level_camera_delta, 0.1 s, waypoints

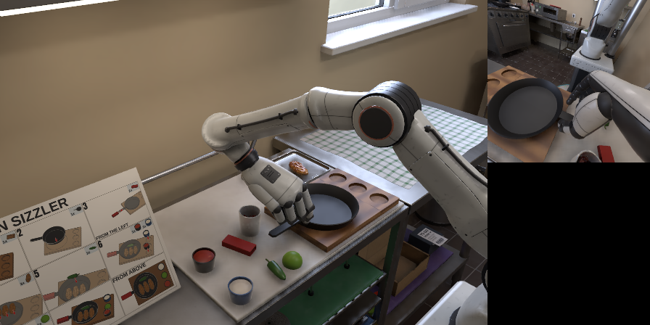R 137 713 969, 30 92 24, 72 -6 -69, 27, tips 21 33 177, 21 100 178, 9 61 105, -14 57 94, -30 56 84. Base. Camera 798, 0 50 87, 100 0 0

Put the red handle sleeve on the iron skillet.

R501482496496514510500t500500500i500500500m500500500l500500500 B500500500
